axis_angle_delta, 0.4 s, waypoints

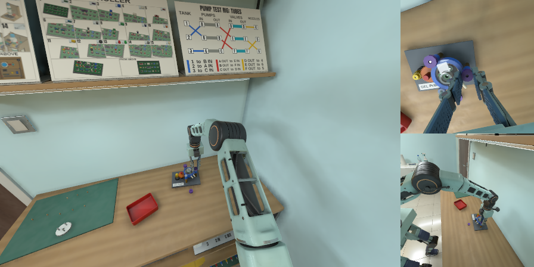R 654 124 885, 0 0 -100, 22 -98 0, 23. Base. Camera 9 130 1536, 85 -5 -52, -6 -100 0

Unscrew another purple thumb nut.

position: 0.1 0.0 -0.1; rotation: 0.01 0.00 1.00 51.8; gripper: 0.0
base: 0.0 0.0 0.0
